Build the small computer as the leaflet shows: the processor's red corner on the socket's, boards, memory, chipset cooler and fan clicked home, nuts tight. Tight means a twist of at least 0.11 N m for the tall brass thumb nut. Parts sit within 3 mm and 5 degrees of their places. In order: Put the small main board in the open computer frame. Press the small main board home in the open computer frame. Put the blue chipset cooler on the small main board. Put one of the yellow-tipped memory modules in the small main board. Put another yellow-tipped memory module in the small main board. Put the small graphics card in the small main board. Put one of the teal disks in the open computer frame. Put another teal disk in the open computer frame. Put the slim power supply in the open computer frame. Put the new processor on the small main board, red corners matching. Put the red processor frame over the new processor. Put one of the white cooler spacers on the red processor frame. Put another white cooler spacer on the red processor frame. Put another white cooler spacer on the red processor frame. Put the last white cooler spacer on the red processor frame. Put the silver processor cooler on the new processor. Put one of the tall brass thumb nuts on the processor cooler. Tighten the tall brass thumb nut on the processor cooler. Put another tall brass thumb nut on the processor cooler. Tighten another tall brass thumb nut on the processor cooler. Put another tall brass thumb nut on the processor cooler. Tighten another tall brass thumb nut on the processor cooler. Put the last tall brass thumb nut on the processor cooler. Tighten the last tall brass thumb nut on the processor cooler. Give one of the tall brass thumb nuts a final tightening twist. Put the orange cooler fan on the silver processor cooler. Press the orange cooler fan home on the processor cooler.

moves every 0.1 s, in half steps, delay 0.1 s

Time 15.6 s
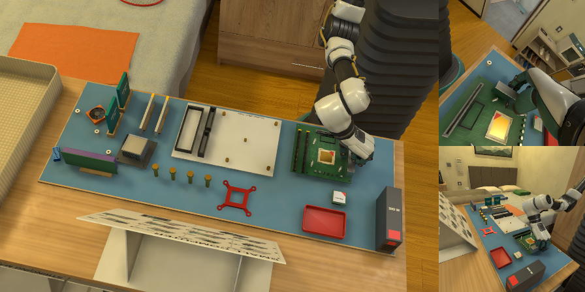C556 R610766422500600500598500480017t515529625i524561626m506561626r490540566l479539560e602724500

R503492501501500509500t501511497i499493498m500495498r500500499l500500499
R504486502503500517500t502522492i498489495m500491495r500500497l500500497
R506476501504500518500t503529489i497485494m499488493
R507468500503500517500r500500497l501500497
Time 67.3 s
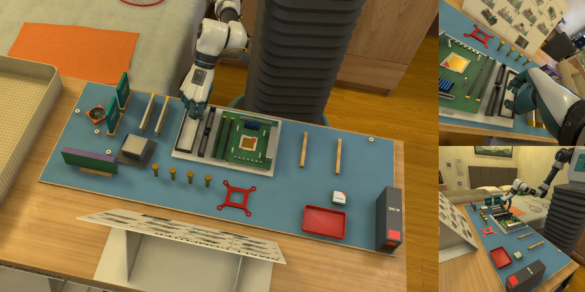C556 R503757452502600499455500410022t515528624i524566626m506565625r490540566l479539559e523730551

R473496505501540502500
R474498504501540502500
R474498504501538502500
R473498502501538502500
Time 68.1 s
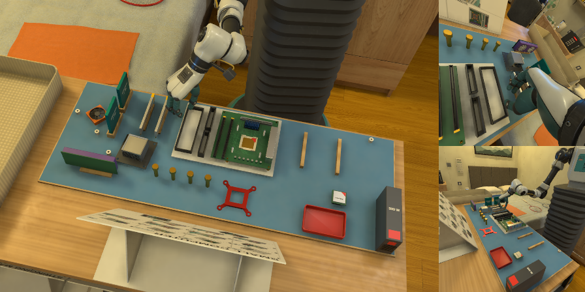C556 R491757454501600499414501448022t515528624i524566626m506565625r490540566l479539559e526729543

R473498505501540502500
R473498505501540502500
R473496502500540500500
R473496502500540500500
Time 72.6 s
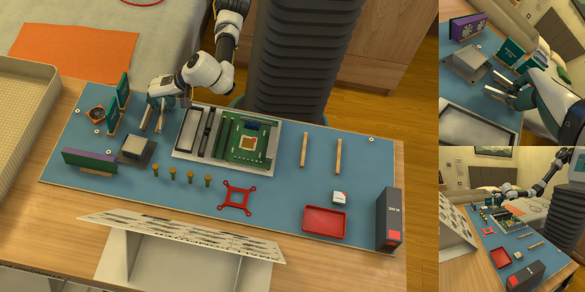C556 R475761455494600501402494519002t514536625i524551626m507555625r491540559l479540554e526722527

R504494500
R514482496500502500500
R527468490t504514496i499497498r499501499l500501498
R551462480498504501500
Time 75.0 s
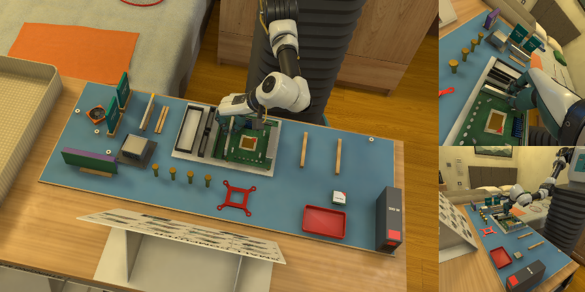C556 R523756436498600498406499533002t514536625i524552626m506555626r490543556l478542551e558711508

R499504506
R500506504501500502500t505515495i499497498
R501506502
R501506502
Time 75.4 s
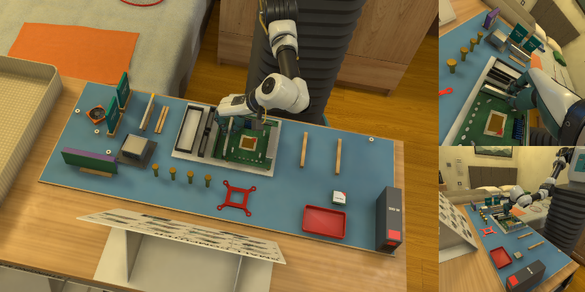C556 R523758436497600499406497533002t514536625i524552626m506555626r490543556l478542551e557712508

R501506502
R501496502
R504496502
hold
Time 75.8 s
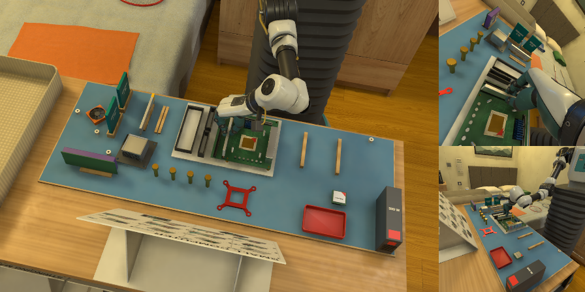C556 R523758436497600499406498533002t514536625i524552626m506555626r490543556l478542551e557712508

hold
hold
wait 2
R501500502t506523491i498493496m499492496l500500501
R501504502t507528488i497490495m499489494
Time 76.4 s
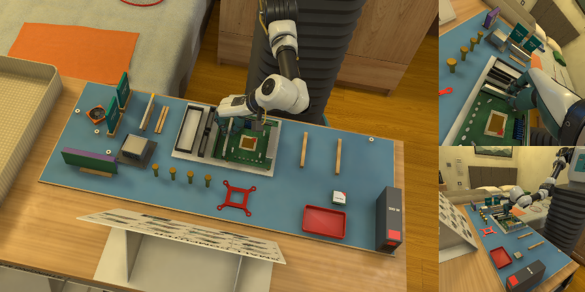C556 R523758436497600499406497533002t515536625i524552626m506555626r490543556l478542551e557712508

R501508502i497488494
R502510503m499487494
R502514503l500500499
R501518502
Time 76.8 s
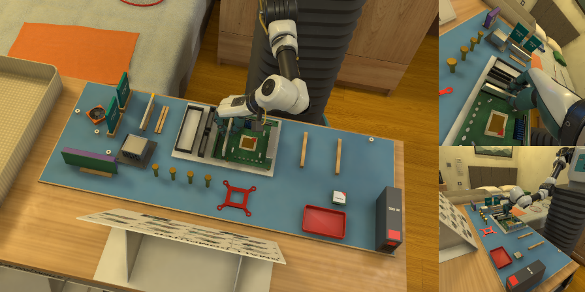C556 R523759436497600498406497533001t515538624i525553626m506556625r490543556l478542551e557712508

R501522502
R502526503
R502498499500500500500t503525489m499487493
hold
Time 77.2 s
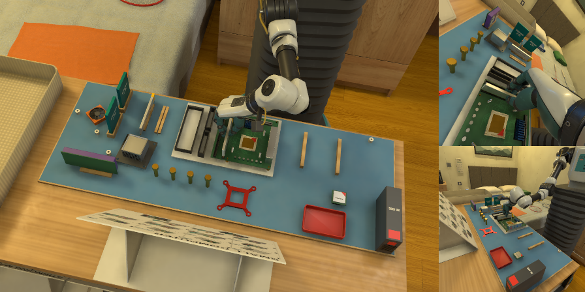C556 R523759436496600497406497533001t515538624i525553626m506556626r490543556l478542551e557712508

R502498499
hold
hold
hold
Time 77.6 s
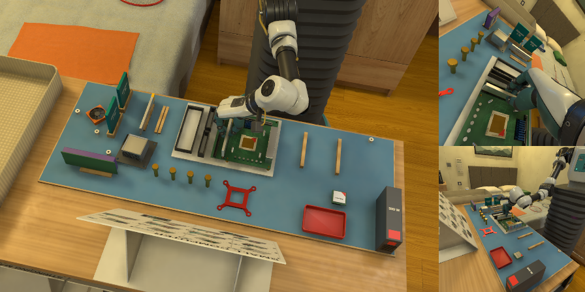C556 R522759436496600498406497533001t514538624i525553626m506556625r490543556l478542551e557712508

R503500505502500499500
R503504505
R502508503
R502512503
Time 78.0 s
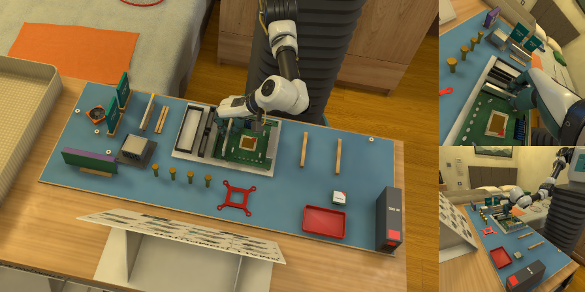C556 R523759436497600498406497533001t514538624i525553626m506556625r490543556l478542551e557712508

R502516503
R502520503
R502524503
R504528502
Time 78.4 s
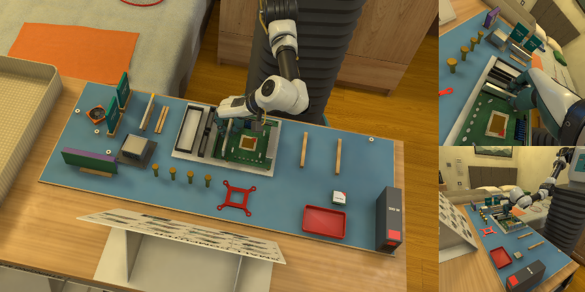C556 R523759436496600497406497533001t514539624i525553626m506556625r490543556l478542551e557711508

R505530504
R505530504
R503530505
R503532505
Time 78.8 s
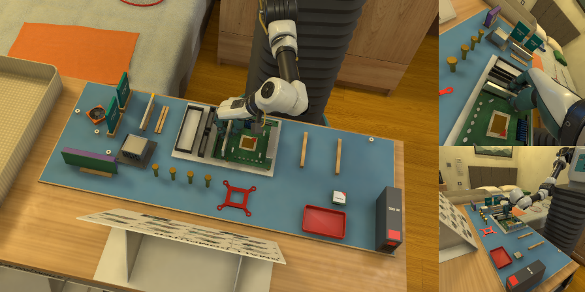C556 R523761436496600498406497533001t513539624i525553626m506556625r490543556l478542551e557711508

R503528505
R503530505
R503528505
R503526505
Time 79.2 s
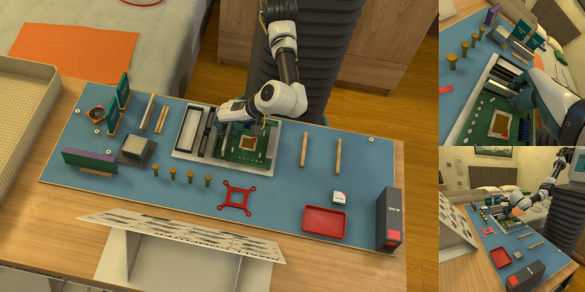C556 R523764436496600498406497533001t512539624i525553626m506555625r490543556l478542551e557711508

hold
R502498499500500500500t506522491m500489495
R504500502
Rt505520491
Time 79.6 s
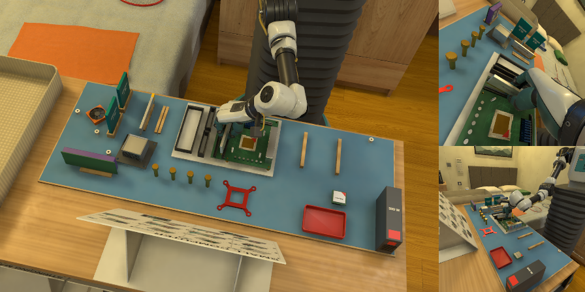C556 R522764436496600498406497534000t513543623i525552625m507553624r490543556l478542551e557711508

hold
hold
hold
R504494502
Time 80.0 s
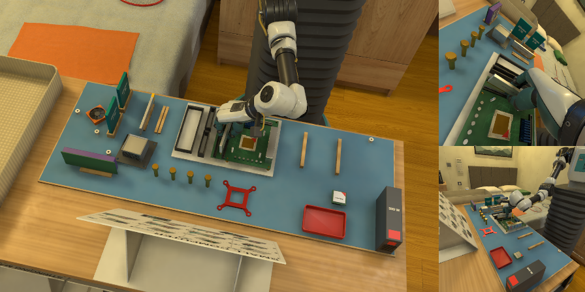C556 R522764436496600498406497534000t513543623i525552625m507553624r490543556l478542551e557712508

R504488502502498499500t504517493i496490496m498493497
R504486502t503514494i496491496m498494497
R502486503500500500500t503512496i497493497
R502490503t503507498i499495498m500495498r500500499
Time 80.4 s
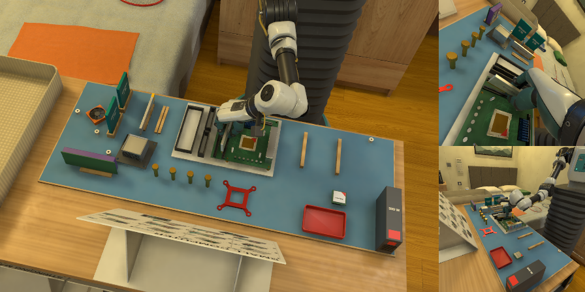C556 R523763436497600499406497533000t512542623i523552625m506554625r490543556l478542551e557712508

hold
Rt504509497i499496499
hold
hold
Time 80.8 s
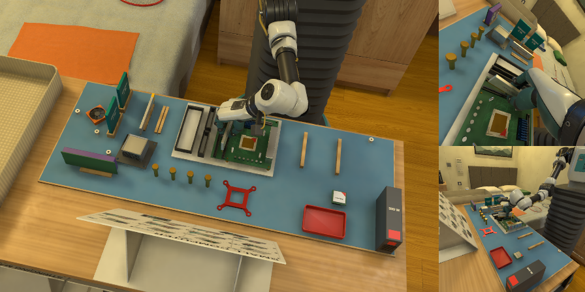C556 R523762436497600499406498533000t513541623i524553626m506554625r490543555l478542550e557712508

R501480502
R499464503499500503500
R498462504502500511500
R494470506503498520500
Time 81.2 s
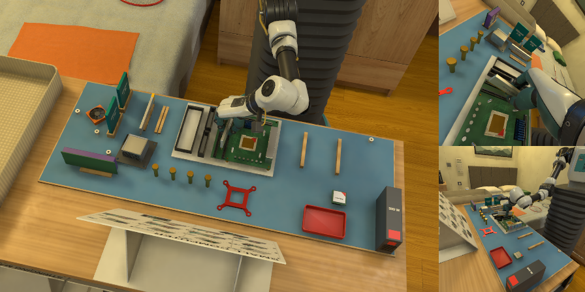C556 R522757436494600499406495533000t513541623i524553626m506554625r490543555l478542550e558712508

R493482504502498518500
R495492503503498512500
R499498503501500506500
hold
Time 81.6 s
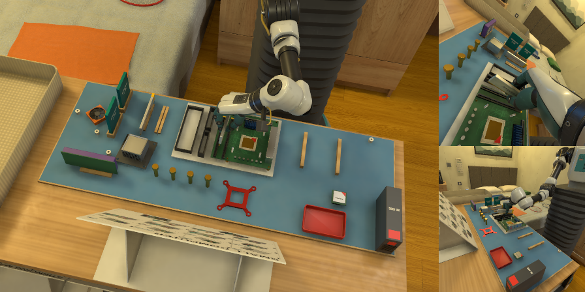C556 R521756437485599500406485532000t513541623i524553626m506554625r490543555l478542550e559712508

Rt502509497i499496498m499495497
R501496502
hold
hold
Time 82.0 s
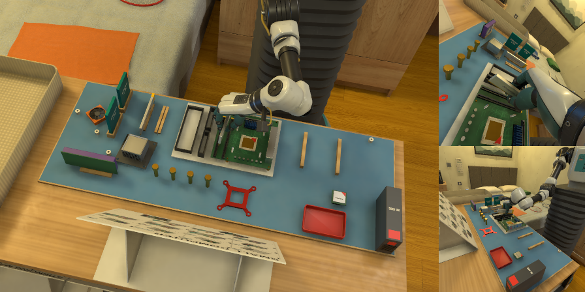C556 R521756437485599500406485532000t513541623i524553625m506554625r490543555l478542550e559712509

hold
R504498502
R504500502500500504500
R504504502
R502504503
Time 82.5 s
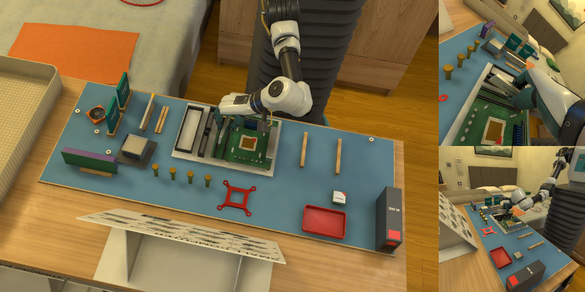C556 R521757437483599500407484532000t513541623i524553625m506554625r490543555l478542550e559712508

R501504502
R501506502t501509497i500497499
R501506502
R502506503
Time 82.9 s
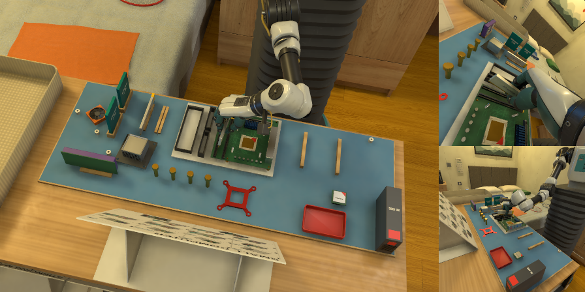C556 R521758437483598500407484532000t513541623i524553625m506554625r490543555l478542550e559712508

R502504503
hold
R503498501
hold
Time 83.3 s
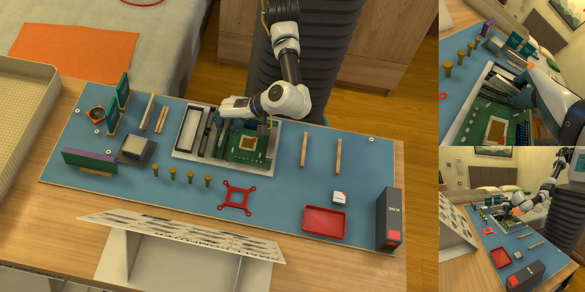C556 R521759437483598500407484532000t513541623i525553625m506554625r490543555l478542550e559712509

hold
Rt502511496i499496499m500493497r500500501l501500501
R501500502t503519492i498492497m500489495
R502504503t503522490i497490496m500488494
R502506503m499487493
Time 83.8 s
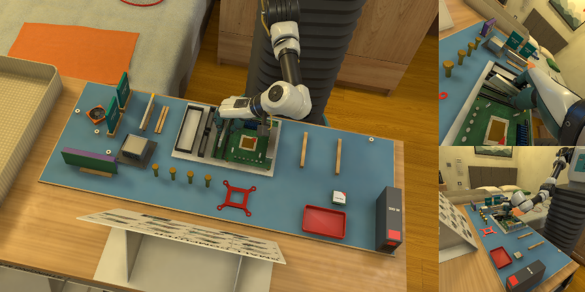C556 R521760437483599500407484532000t513542623i525552625m507554625r490543556l478542551e559712508

R502508503t504522490
R503508501m497486492
R501506502r500500499
R501506502m500487493
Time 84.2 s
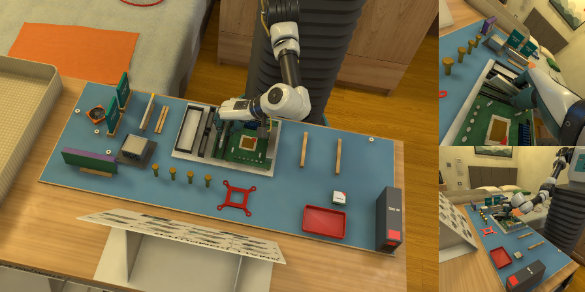C556 R521762437483599500407484532000t512542623i524552625m502554625r490543557l478542551e559711508

R501508502m504490495
R503508501
R504510502
R504512502t503520491i497489496m501487493
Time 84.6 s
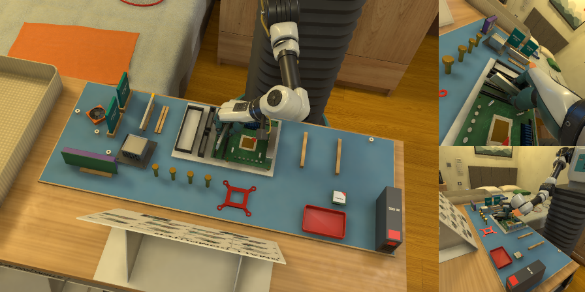C556 R520764437482598500407483532000t512543623i524553626m504554625r490543556l478542551e558711508

R504516502
hold
R504516502
hold
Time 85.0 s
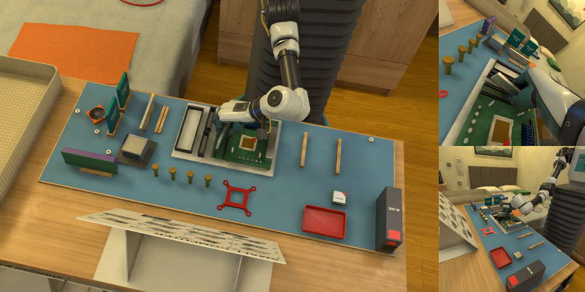C556 R520764437482598500407483533000t512543623i524553626m503554625r490543556l478542551e558711508

hold
R504518502
R504522502
R504526502t506520491i496486494m502489495
R504530502
R501498497500500500500
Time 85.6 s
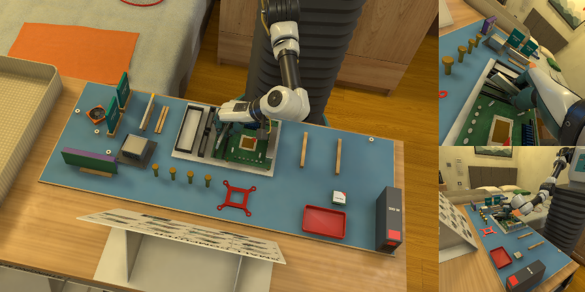C556 R520764437481598499407483533000t513543623i525553626m505554624r490543556l478542551e558710507

hold
hold
Rt504521490i496488495m500488494
R504500502
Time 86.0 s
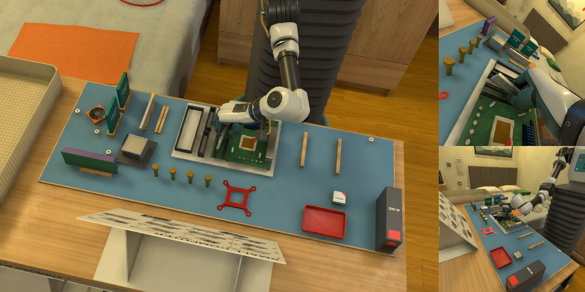C556 R520764436481598500407483533000t513543623i524552626m505554625r490543556l478542551e558711507

hold
R504498502t503517493i497490496m500490495
R504490502t503514495i498492497m500491496l500501499
R502486503t502507498i499495498m499495498r499501499
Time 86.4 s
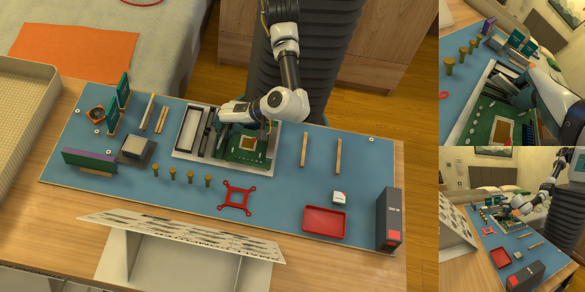C556 R520763436482598500407483533000t514542623i523552626m507554625r490543556l478542551e558711508

R501484502m499494497r499500499
R501488502i499496498
Rt502510496l500499500
hold
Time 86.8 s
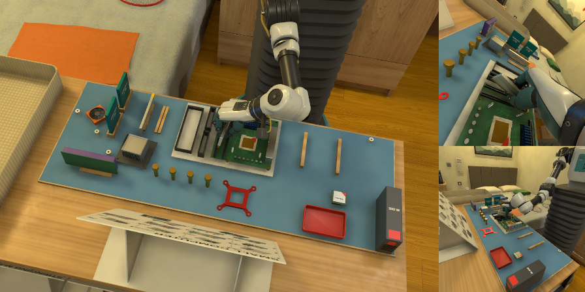C556 R520762436482598500407483533000t514541624i523551625m507553625r489543555l478542550e558711508

Rt501509497i500498500m499496498
Rt500506498i500499500r500500501l501500501
hold
hold
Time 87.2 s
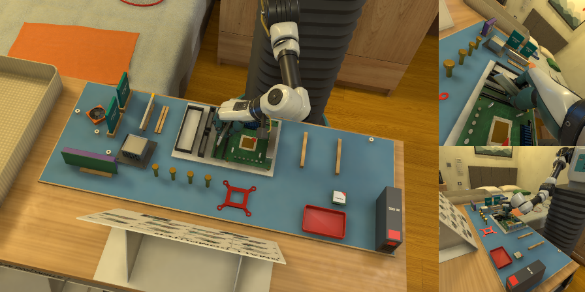C556 R520762436482598499407483533000t514542623i524552626m506554625r490543556l478542551e558711508

R504478502
R504464502500500504500
R509464504501498513500
R513476506501496525500
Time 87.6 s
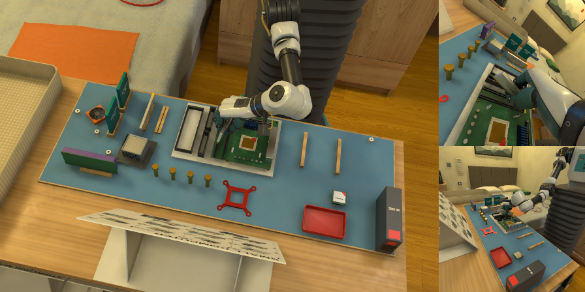C556 R520757436478598500408479532000t514542623i524552626m506553625r490543556l478542551e560711508

R516488507502496529500
R513496506501496528500
R509500504500496519500
R507500503500498512500
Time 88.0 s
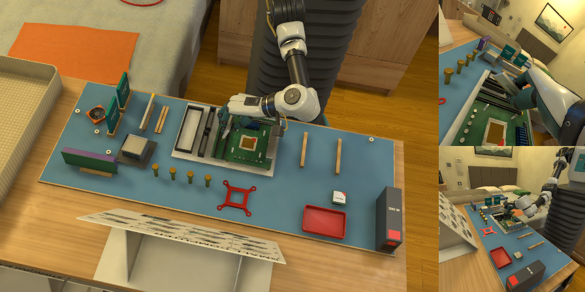C556 R522756437461592499412463529000t514542623i524552626m506553625r490543556l478542551e563711509

hold
hold
hold
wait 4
R494498506499500494500
